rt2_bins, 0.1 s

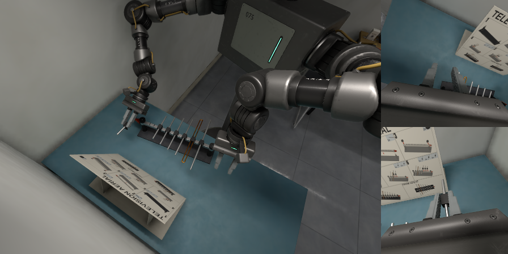R 629 -209 153, 79 28 -55, 34 -94 0, 18. L 491 241 310, 30 16 -94, 49 -87 0, 34. Base. Camera 745 313 861, -40 -39 -83, -77 63 8

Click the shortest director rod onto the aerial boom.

0 110 134 128 129 128 135 254 128 128 128 128 128 128 175 128 128 128
